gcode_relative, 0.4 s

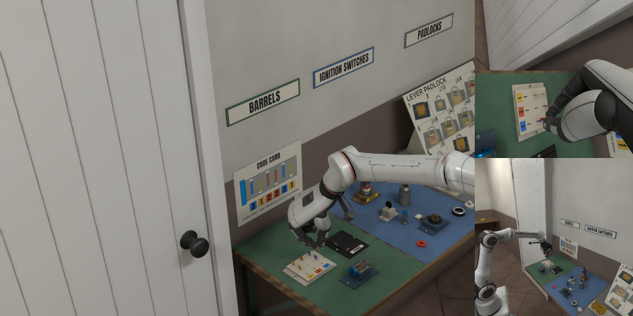R 616 207 93, 12 -31 -94, 55 81 -20, 0, tips 21 58 176, 23 77 178, 9 62 95, -14 59 85, -31 58 77. Base. Camera -526 939 1144, 79 -36 -49, -45 -89 -8

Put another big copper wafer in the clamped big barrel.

G91 G1 X-5.7 Y-11.0 Z3.2 A-1.0 B4.0 C-15.7 S0.0
